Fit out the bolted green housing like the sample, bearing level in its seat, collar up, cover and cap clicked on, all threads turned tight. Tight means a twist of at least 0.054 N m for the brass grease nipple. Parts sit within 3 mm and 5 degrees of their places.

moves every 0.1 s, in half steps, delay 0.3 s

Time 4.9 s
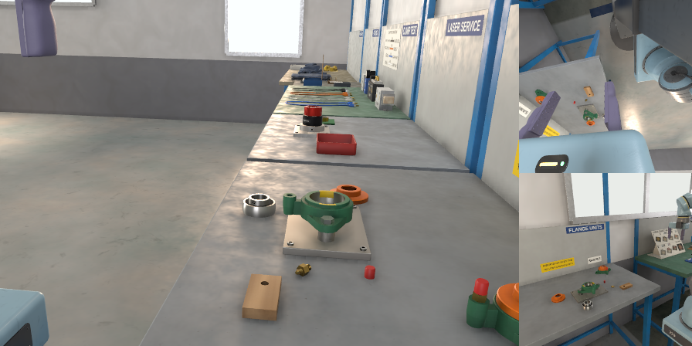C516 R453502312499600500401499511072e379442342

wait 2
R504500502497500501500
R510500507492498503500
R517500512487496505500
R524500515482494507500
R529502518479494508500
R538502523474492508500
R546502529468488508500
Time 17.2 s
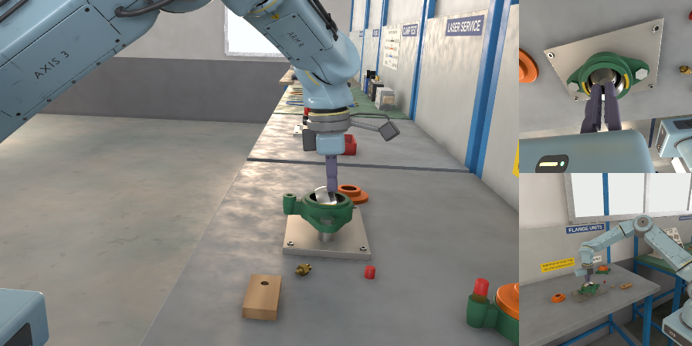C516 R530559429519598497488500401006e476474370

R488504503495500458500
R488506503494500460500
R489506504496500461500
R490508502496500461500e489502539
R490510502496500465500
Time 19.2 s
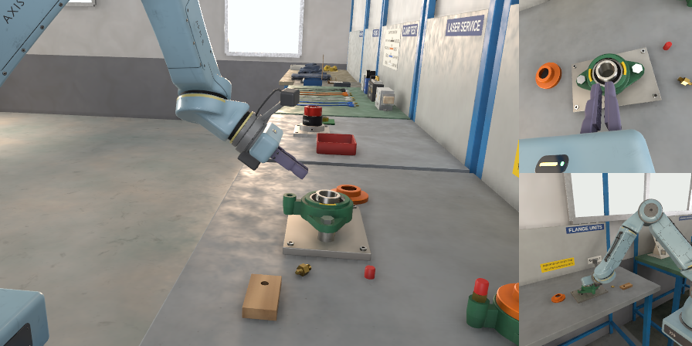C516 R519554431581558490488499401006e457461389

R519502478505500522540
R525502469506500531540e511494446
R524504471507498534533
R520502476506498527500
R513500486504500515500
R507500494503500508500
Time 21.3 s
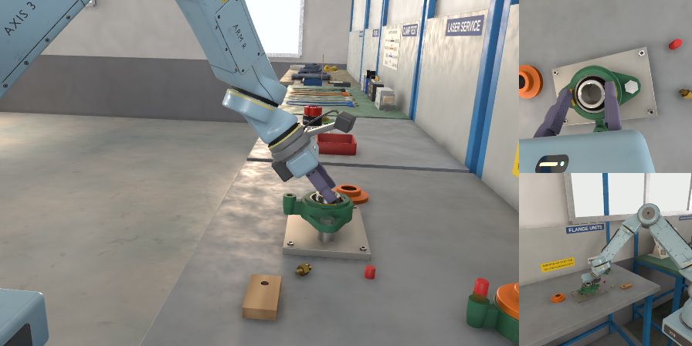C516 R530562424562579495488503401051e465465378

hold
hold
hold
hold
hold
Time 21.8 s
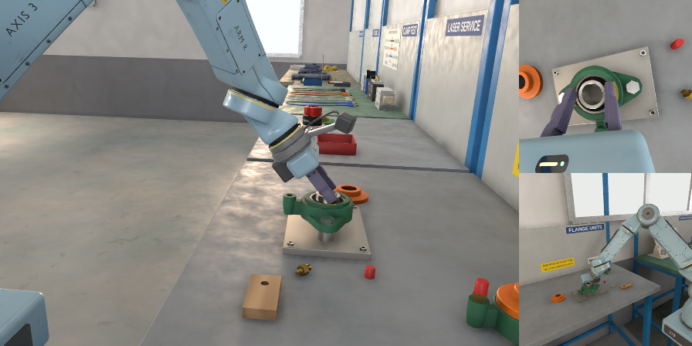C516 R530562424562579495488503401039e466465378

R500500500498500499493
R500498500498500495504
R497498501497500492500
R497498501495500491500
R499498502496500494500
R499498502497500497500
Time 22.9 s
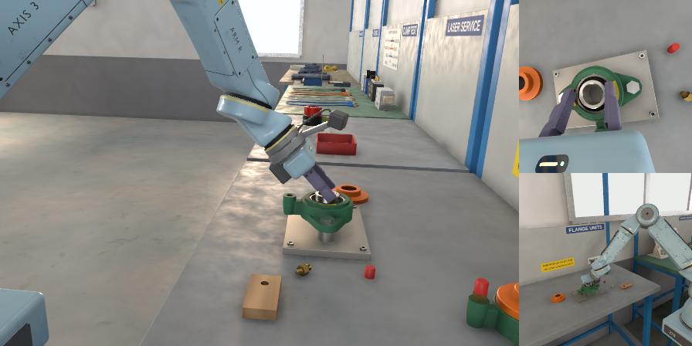C516 R530562424567574492488500401050e465465381

R500502496
R498498495
R491484496
R485468500
R478454501e470472484
R477450503
R482460501
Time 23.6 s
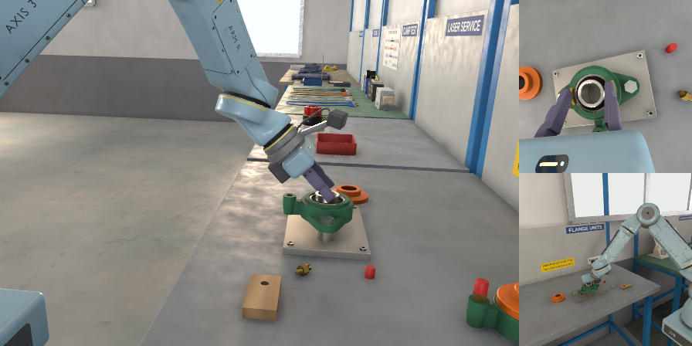C516 R528559424567574492488500401050e462462380

R488474501
R496490500
hold
hold
R500500500
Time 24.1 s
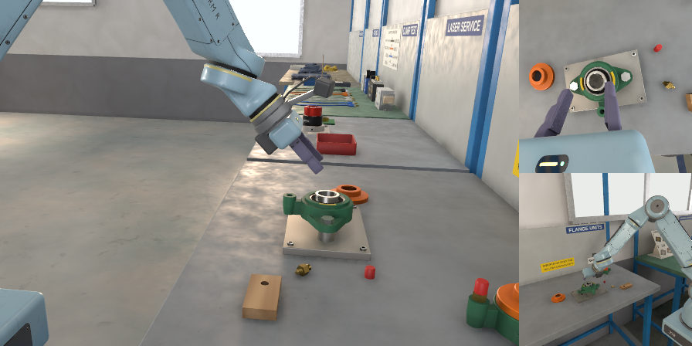C516 R524549424567574492488500401050e455457378

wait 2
R512504523499492502514
R522512549501486503500
R533524569502480501500
R539530579500476500500e549546528
R543536585499474497500e553554533
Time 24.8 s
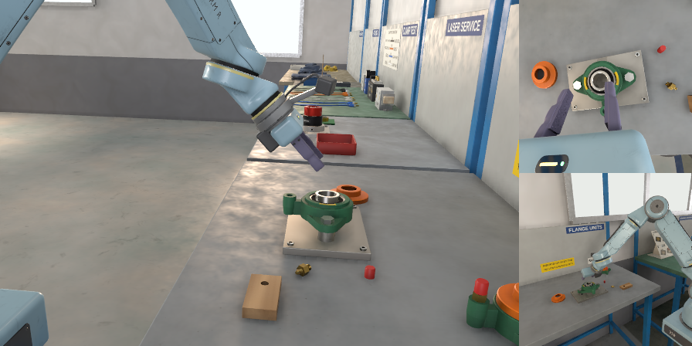C516 R526550429566575496494500400058e458459380

R543538585501474498500e550556535
R538538581501476498500e544556535
R537538574502478496500
R533536563502480496500
R526530549500484496500
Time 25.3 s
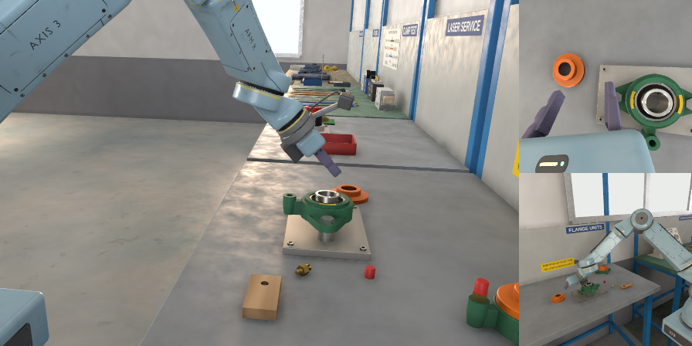C516 R537560452566574511517500401064e471473389

R519520530501490498500
R510510517501494498500
R504502506
hold
hold
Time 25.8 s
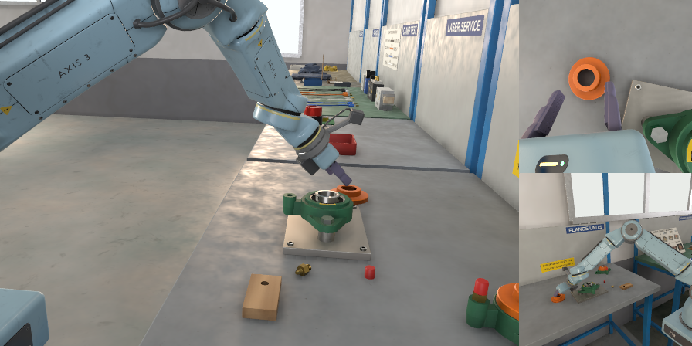C516 R543567463566572520529500404064e476483395

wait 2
R505510502
R513520506
R519526511
R521526512500500500494
R515524511
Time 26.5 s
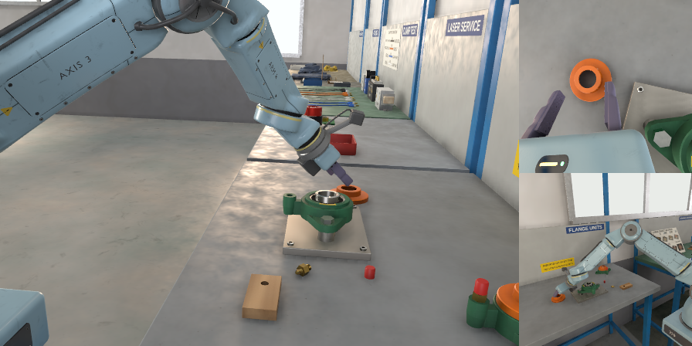C516 R544569464566572520529500404064e477485396

R511516509e511522505
R508510508
R505506504
hold
hold
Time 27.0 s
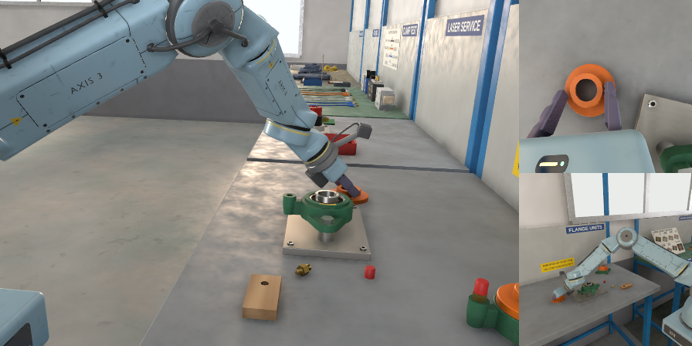C516 R549574467566572520529500404058e480492398

R500502500500500500460
R500502500500500500460
R499502502500500500460
R500504500500500500460
R500504500500500500490
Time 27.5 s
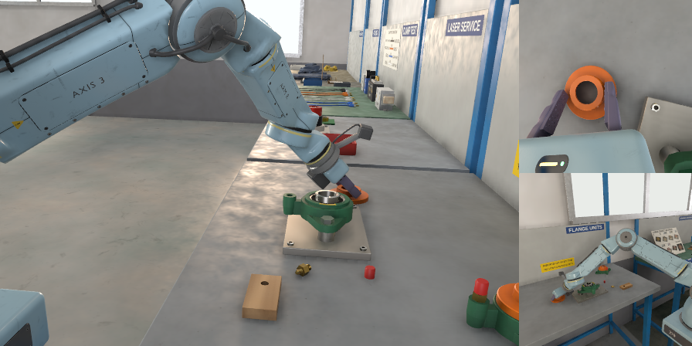C516 R549575467566572520529500404053e480492399

R500504500500500500490
R500504500499500502490
hold
hold
hold
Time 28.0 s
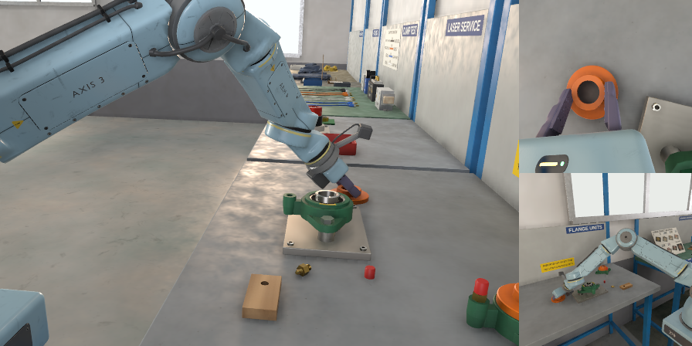C516 R549574467566572520529500404048e480492399

hold
R498488495
R494472489500502500500
R486452472500504500500
R477444454500504500500
R469442438500506500500e470434449
R464444425500508500500e466430443
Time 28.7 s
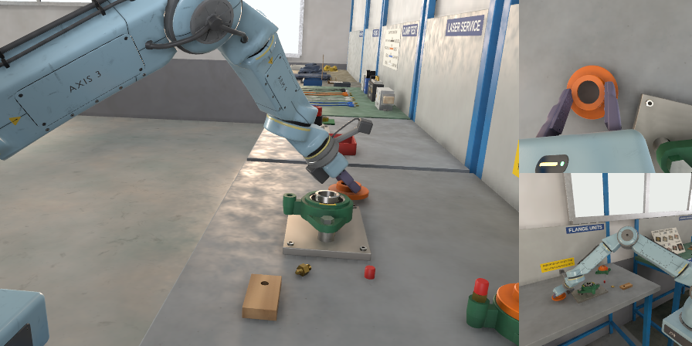C516 R547569464567572519528500404048e478486396

R461452417500510500500e459432445
R461460415500510500500e456438447
R463470411499510502500e457446450
R466480410499510502500e459452453
R472492420500510500500e467464461
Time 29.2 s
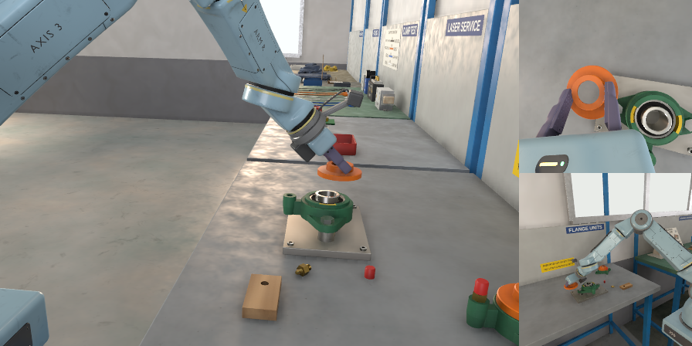C516 R537555444568572515521500402048e468468382

R480502436500508500500e477478472
R489508460e490490483
R495506478
R499504493500502500500
R501502498
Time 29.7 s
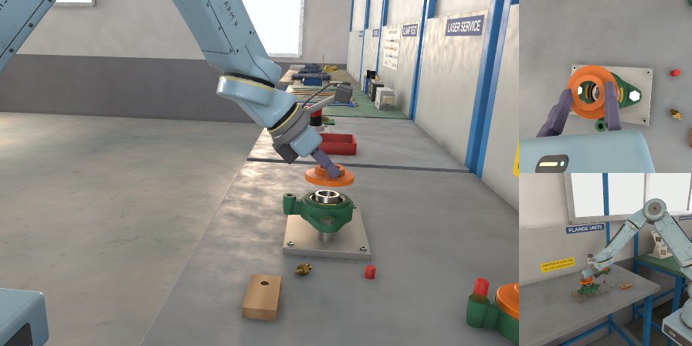C516 R531553425569572510514500401048e460460372

hold
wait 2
R500510500
R498522499
R498528499499500497500
R500526500
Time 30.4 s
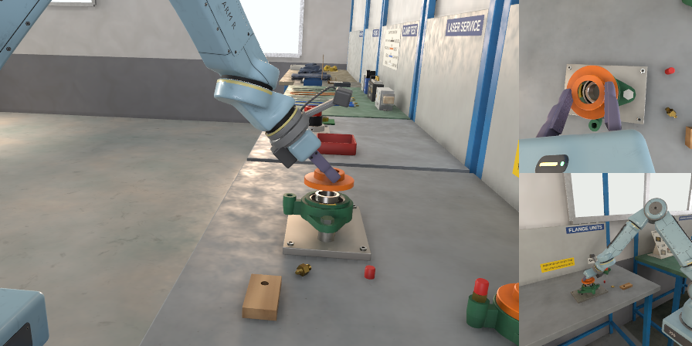C516 R530553424569572509513500401048e461460372

R502524501
R502522501
R502520501
R502522501
R503526499
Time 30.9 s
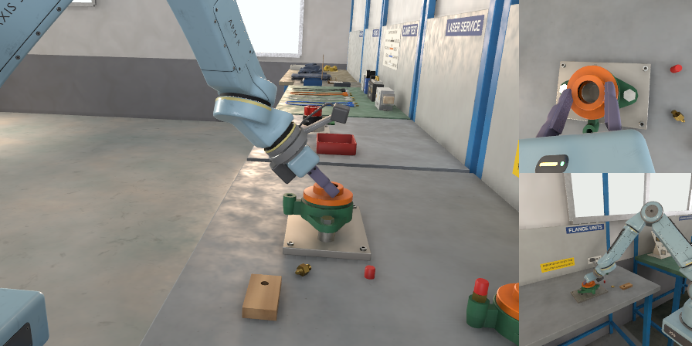C516 R530560424569571509513500401048e465463374

R504526500
hold
hold
R502518501
R500510500
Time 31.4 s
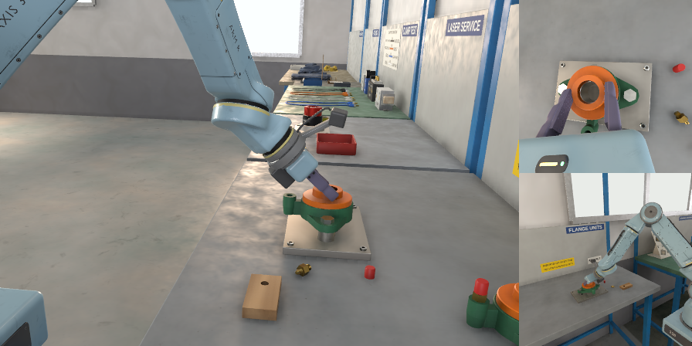C516 R530561424571570510513501401048e465464373

R500506500
R498502499
R498500499
hold
R498498499
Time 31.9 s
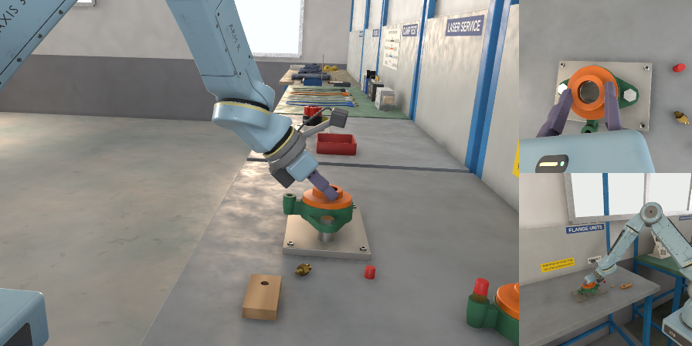C516 R530561424570571509513500401048e465463373

hold
hold
hold
hold
R498498499497500501510
hold
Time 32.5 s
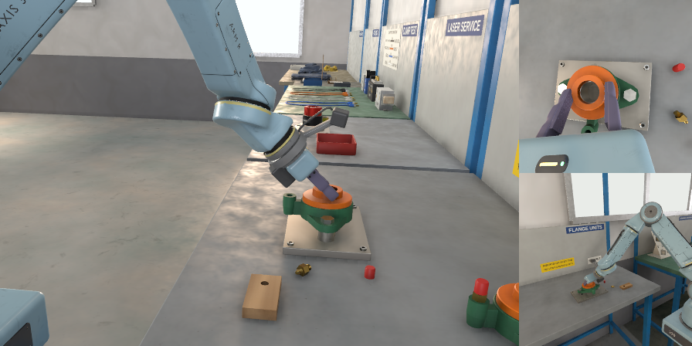C516 R530561424569571509513500401048e465463373

hold
R500500500500500500500
R496494498502502501500
R492484494505504502500e489490484
R485480485517514506471
